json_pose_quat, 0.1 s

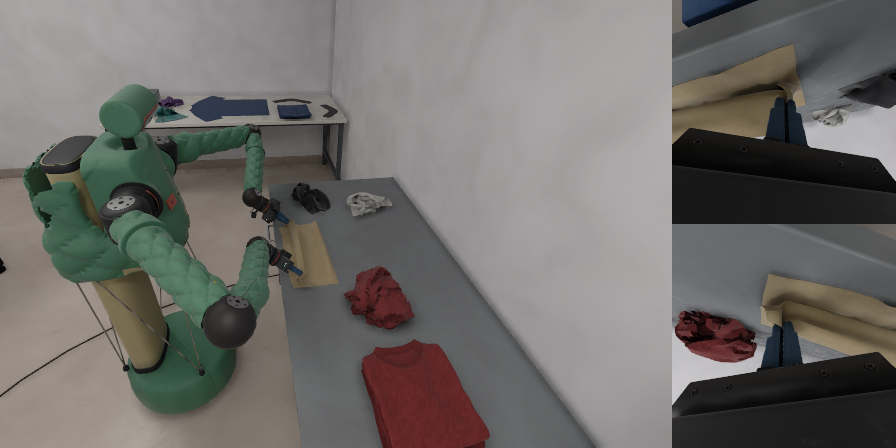R 606 -217 853, 72 1 -70, -34 88 -34, 2. L 590 144 854, 71 1 -70, 33 88 35, 2. Base. Camera 492 -1208 1814, 20 79 -58, 98 -21 5
{"right": {"position": [0.606, -0.217, 0.853], "rotation": [0.377, -0.231, 0.892, -0.092], "gripper": 0.002}, "left": {"position": [0.590, 0.144, 0.854], "rotation": [0.375, 0.225, 0.894, 0.099], "gripper": 0.002}, "base": [0.000, 0.000, 0.000]}

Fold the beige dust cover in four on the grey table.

{"right": {"rotation": [0.377, -0.231, 0.892, -0.093], "gripper": 0.003}, "left": {"position": [0.592, 0.144, 0.853], "rotation": [0.375, 0.224, 0.894, 0.100], "gripper": 0.001}}
